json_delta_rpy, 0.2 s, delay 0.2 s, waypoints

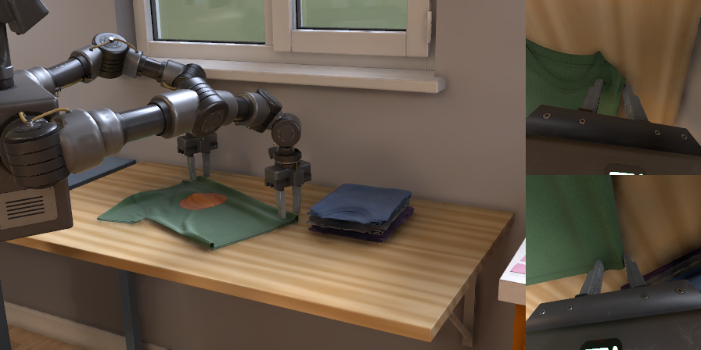R 682 -64 30, 0 0 -100, 99 16 0, 36. L 612 356 30, 0 0 -100, 99 17 0, 36. Base. Camera -130 -1582 662, 42 86 -30, 89 -45 -4

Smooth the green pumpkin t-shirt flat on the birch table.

{"right": {"position": {"x": 0.3, "y": 0.0, "z": 6.4}, "rotation": {"roll": 0.0, "pitch": -0.1, "yaw": 0.6}, "grip": 0.34}, "left": {"position": {"x": -0.3, "y": -0.3, "z": 7.3}, "rotation": {"roll": 0.3, "pitch": -0.1, "yaw": 0.2}, "grip": 0.35}}
